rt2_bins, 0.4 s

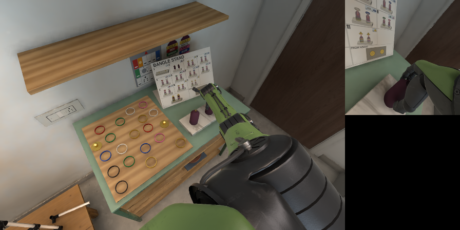R 474 -604 98, 0 0 -100, 21 -98 0, 55, tips 15 13 125, 22 82 126, 4 83 126, -13 77 122. Base. Head -37 53. Camera 110 -45 827, 48 -36 -80, -60 -80 0

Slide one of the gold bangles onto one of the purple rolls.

0 128 129 128 128 128 128 55 128 123 128 127 132 128 128 132 128 128 136 128 128 128 128 128 128
